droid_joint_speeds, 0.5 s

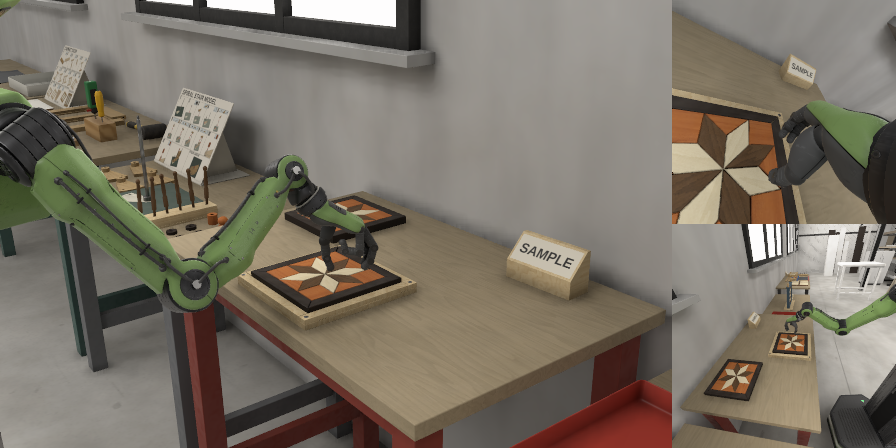R joints 27 26 100 -97 35, 570 -377 78, 0 -5 -100, 75 -66 3, 52, tips 15 13 124, 24 80 125, 7 80 125, -10 40 66. Torso joints 693. Base. Camera -427 -1398 683, 65 68 -34, 72 -70 -4

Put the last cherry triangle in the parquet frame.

[0.16, 0.02, 0.10, -0.23, -0.08, 0.00, 0.000, -0.044, -0.003, 0.000, 0.043, -0.002, 0.000, 0.045, 0.000, 0.000, 0.000, 0.000, 0.000, 0.000, 0.000, 0.000]
